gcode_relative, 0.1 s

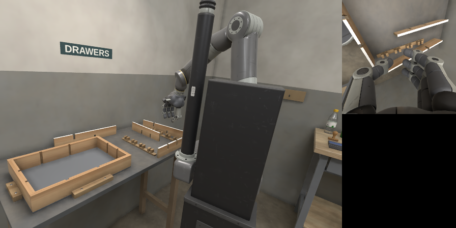R 331 429 177, 22 29 -93, 41 84 35, 24, tips 0 -27 175, 30 20 178, 0 20 178, -30 20 178. Base. Camera -656 -46 499, 87 42 -27, 46 -88 10

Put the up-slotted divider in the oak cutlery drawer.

G91 G1 X-13.9 Y-8.6 Z-6.0 A-3.2 B-1.9 C1.9 S21.3
